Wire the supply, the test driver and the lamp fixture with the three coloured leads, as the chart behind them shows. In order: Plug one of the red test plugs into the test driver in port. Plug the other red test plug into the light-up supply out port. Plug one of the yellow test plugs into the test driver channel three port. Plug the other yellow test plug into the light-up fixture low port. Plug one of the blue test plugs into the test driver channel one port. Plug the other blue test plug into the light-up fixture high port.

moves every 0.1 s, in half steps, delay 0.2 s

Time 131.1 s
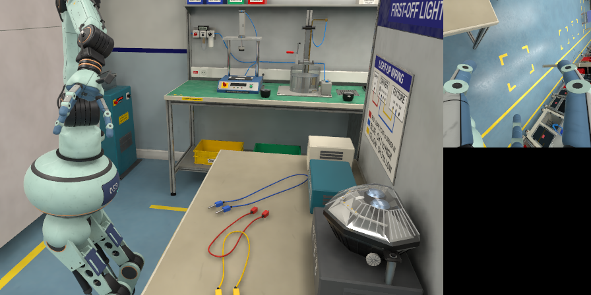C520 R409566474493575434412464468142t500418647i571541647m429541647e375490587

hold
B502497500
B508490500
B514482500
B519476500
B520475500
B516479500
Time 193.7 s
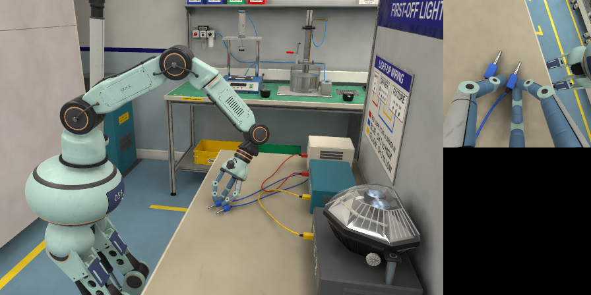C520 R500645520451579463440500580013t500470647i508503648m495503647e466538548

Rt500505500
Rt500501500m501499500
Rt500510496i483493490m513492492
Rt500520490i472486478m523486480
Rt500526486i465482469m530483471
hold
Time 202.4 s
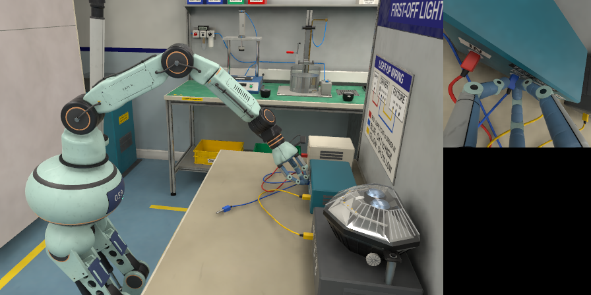C520 R572636537557576469478478405006t500477645i507501647m498501646e466537555

Rt500488498i499503499m497503501
Rt500495500
Rt500500502
Rt500503502
hold
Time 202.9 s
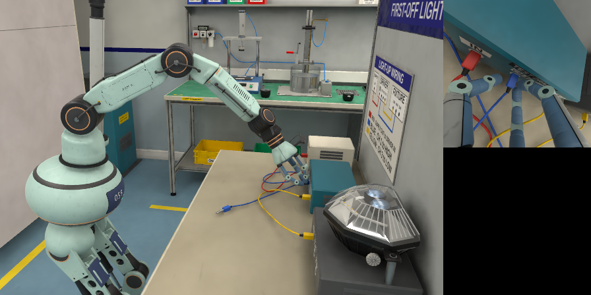C520 R572635537557576469478478405020t500463645i507504647m493504647e466537555

hold
hold
R487488500500508500500
R474474501501518498500
R467472500503526500500
R468478499503534500500
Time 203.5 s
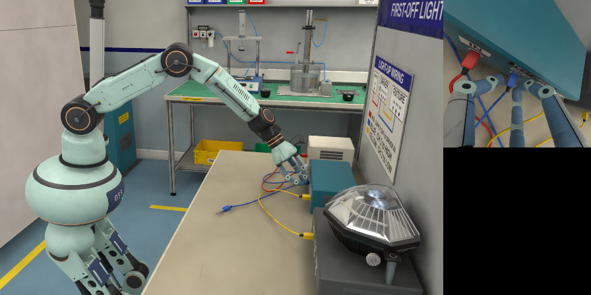C520 R571634537556576468475478406018t500466646i507504647m493504647e465536555

R469484494503538500500
R470488493503536500500
R469490491503536500500
R467492490503536500500
R466494489501538498500
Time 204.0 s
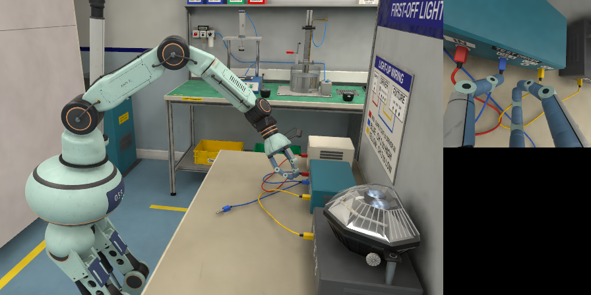C520 R562629535545577455448482417018t500466646i507504647m493504647e462531559

R467496487501538498500
R467498487501538498500
R466498489501536498500
R466500489502536497500
R467500487502538497500
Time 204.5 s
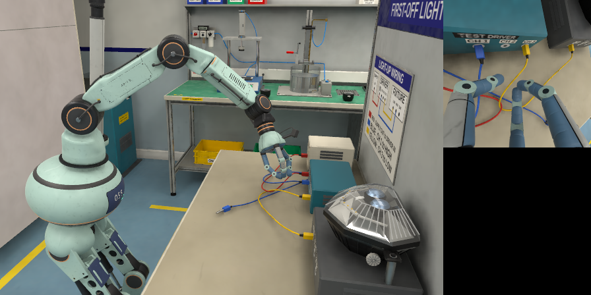C520 R553627532531577445424485437018t500466646i507504647m493504647e462531560

R466500485501538498500
R465498486501536498500
R467498487500536497500
R467500487500538497500
R467500487500538497500
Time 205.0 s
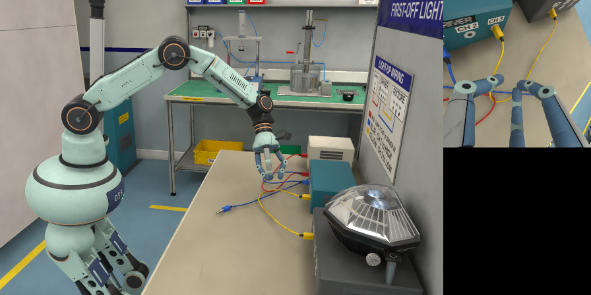C520 R542627528510578438405489470018t500466646i507504647m493504647e463532560

R465500486500538497500
R465500486500536497500
R466500485500536497500
R465502486500538497500
R467502487500536497500
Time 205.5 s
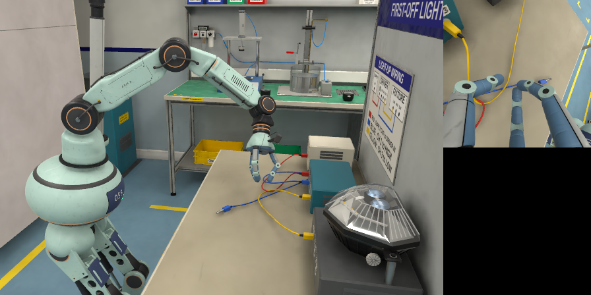C520 R532627525491578438400492504018t500466646i507504647m493504647e464533558

R468504486498536496500
R466506485498538496500
R467508487498538499500
R468510486498536499500
R470514487497536498500
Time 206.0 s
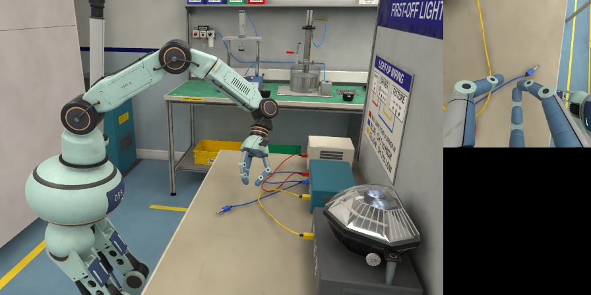C520 R523628521475578443406496535018t500466646i507504647m493504647e464534555

R470516487497536498500
R474516488498530499500
R477514490498524499500
R480510493498518499500
R485508494498510499500
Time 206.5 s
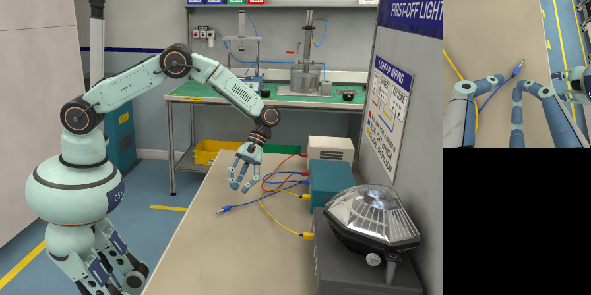C520 R513632518458578454425499567018t500466646i507504647m493504647e466537550

R492506497500504500500
R497502500
hold
hold
hold
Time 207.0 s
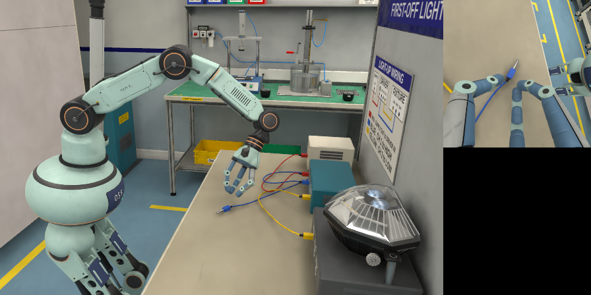C520 R510634517454578458432500573018t500466646i507504647m493504647e466538549

R491516488
R483532480500502500500
R483540480
R486538485
R492532491
R495526496
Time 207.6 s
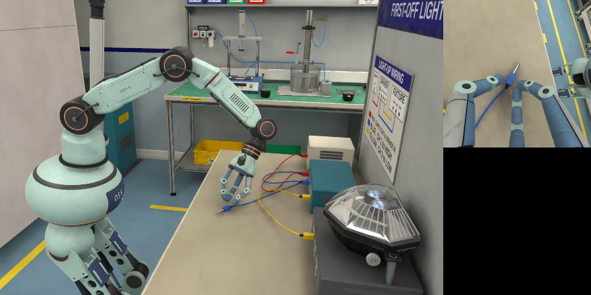C520 R507641513454578458432500574018t500466646i507504647m493504647e467539547

R498514499
hold
Rm499500500
Rm498500500
hold
Rm497501501
Rm497501501
hold
Rt500504501i496498500m503498501
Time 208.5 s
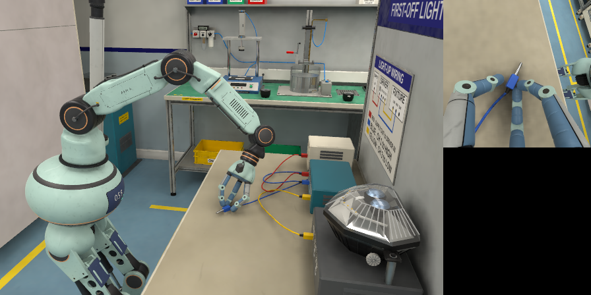C520 R506645512454578458432500574018t500466646i508504647m493504646e468541546

R500502500
R500504500t500505500m503498500
Rt500506500
R500504500t500506499
Rt500506500
Rt500501500
Rt500510497i483492490m513493492
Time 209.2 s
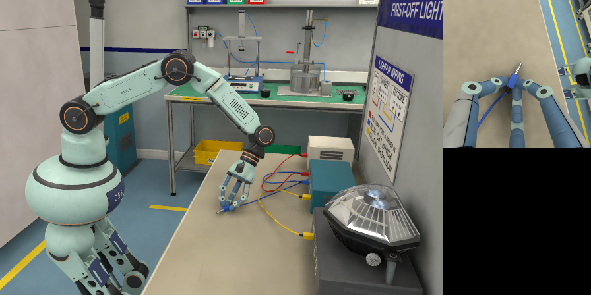C520 R506645512454578458432500574011t500474647i508503648m496502647e468542546

Rt500519491i472486479m524486481
Rt500526486i465482468m531482471
Rt500523488i468484472m528484475
R500498500t500518492i473487480m523487482
R501484496500498497500
R502466491499494494500
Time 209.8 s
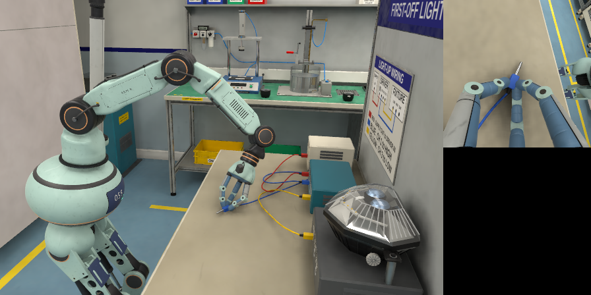C520 R506645512454578458432500574006t500477646i507501647m497501646e468542546

R504456485499482492500
R504454481497470490500
R507458478496466489500
R508464476496466492500
R508472473498466493500
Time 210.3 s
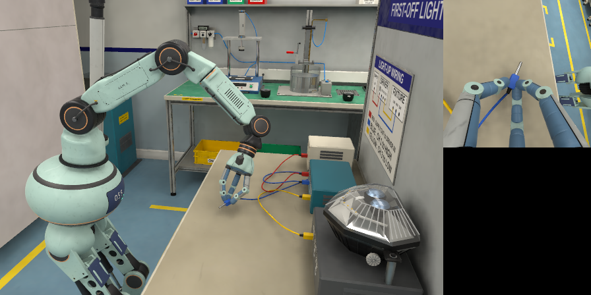C520 R507637509465580452424505564006t500477646i507502648m497501646e463532547

R510478467498464493500
R511484463496464495500
R513492460496466495500
R514496455498464496500
R516498452498464496500t500519491i471486478m525486480
